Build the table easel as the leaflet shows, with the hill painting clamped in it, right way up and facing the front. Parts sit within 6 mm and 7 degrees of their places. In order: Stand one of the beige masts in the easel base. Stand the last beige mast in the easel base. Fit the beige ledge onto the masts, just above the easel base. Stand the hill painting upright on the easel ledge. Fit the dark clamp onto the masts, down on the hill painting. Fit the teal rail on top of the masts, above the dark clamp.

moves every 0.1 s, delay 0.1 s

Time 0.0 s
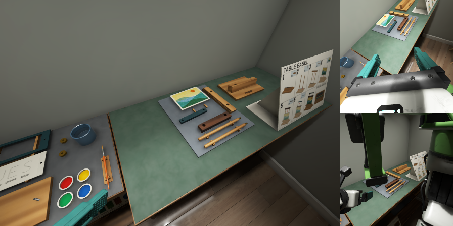C547 R483561257538555574590497456094e486593168

hold
R500498500
R500494500e500494500
R500489500e501489500
R500484500e501484500
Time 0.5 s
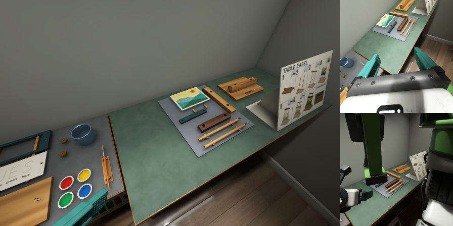C547 R483561257538555574590497456094e486592168

R500479500e499480500
R500474500e496475500
R500475500e497476500
R500478500e500479500
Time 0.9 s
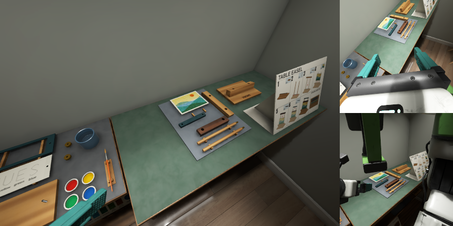C547 R483560257538556574590497456094e485591168

R501478500e500479500
R500479500e501480500
R500479500e501479500
R500479500e501479500
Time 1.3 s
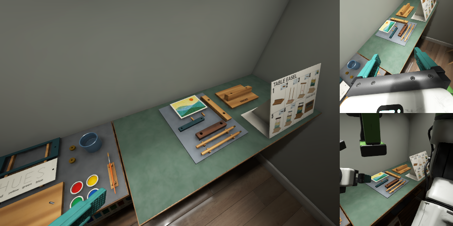C547 R483560257538555574590497456094e485591168

R500478499e500478500
R500478499e500478500
R500478500e500478500
R501478500e500479500
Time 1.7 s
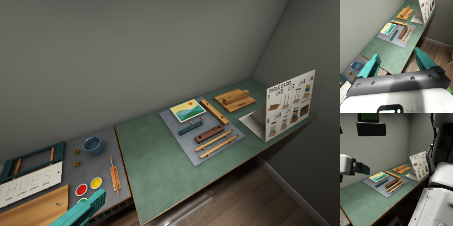C547 R483560257538555574590497456094e485591167

R501479500e500479500
R500479500e500479500
R500478500e500479500
R500479500e501480500
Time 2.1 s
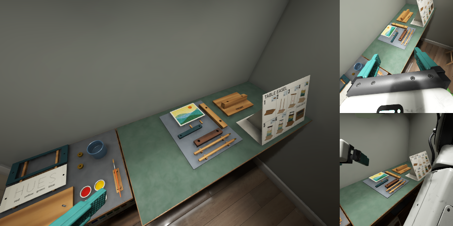C547 R483559257538555574590497456094e485591167

R500480500e501480500
R500480500e501480500
R500482500e502482500
R500487500e504486500
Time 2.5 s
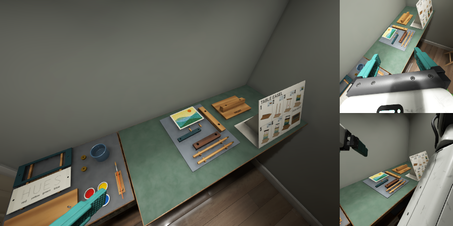C547 R483560257538555574590497456094e485592168

R500493500e503492500
hold
hold
hold
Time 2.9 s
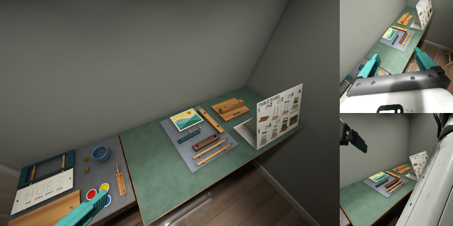C547 R483561257538555574590497456094e486593168

hold
hold
B502498501
B506494502
B511489502
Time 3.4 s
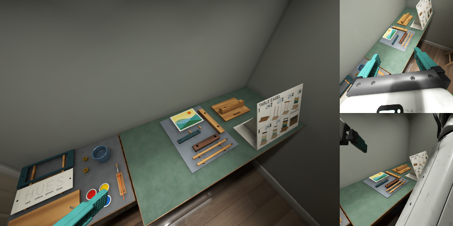C547 R483561257538555574590497456094e486593168

B515485503
B519481505
B523477506
B527473507
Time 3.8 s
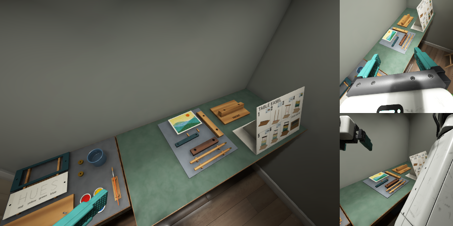C547 R483561257538555574590497456094e486593168

B530469507
B533466508
B536464509
B539462510
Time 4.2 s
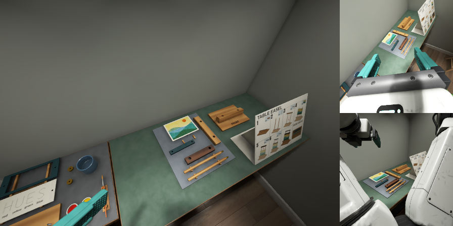C547 R483561257538555574590497456094e486593168

B541459510
B542457510
B544456511
B545455512
